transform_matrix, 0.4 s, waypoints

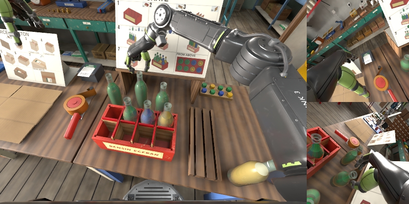R 561 64 243, 1 -1 -100, 1 100 -1, 40, tips 15 19 124, 24 74 125, 7 75 126, -10 40 66, -21 39 60. L 522 388 416, 0 0 -100, -100 -1 0, 96, tips 15 12 123, 21 -106 124, 4 -106 125, -13 -107 122, -28 -104 102. Base. Head 0 52. Camera 99 3 601, 62 0 -79, 0 -100 0
right matrix: -1.000 0.006 0.005 0.561 0.006 1.000 -0.009 0.064 -0.006 -0.009 -1.000 0.243; gripper: 0.040; thumb: 0.015 0.019 0.124; index: 0.024 0.074 0.125; middle: 0.007 0.075 0.126; ring: -0.010 0.040 0.066; little: -0.021 0.039 0.060
left matrix: 0.006 -1.000 -0.004 0.522 -1.000 -0.006 -0.005 0.388 0.005 0.004 -1.000 0.416; gripper: 0.096; thumb: 0.015 0.012 0.123; index: 0.021 -0.106 0.124; middle: 0.004 -0.106 0.125; ring: -0.013 -0.107 0.122; little: -0.028 -0.104 0.102
base: 0.000 0.000 0.000
head: 0.001 0.901

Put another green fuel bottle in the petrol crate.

right matrix: -1.000 0.008 -0.002 0.561 0.008 1.000 -0.009 0.064 0.002 -0.009 -1.000 0.205; gripper: 0.026; thumb: 0.015 0.026 0.124; index: 0.024 0.067 0.125; middle: 0.007 0.067 0.125; ring: -0.010 0.040 0.067
left matrix: 0.000 -1.000 -0.001 0.522 -1.000 0.000 -0.001 0.389 0.001 0.001 -1.000 0.416
head: -0.001 0.899
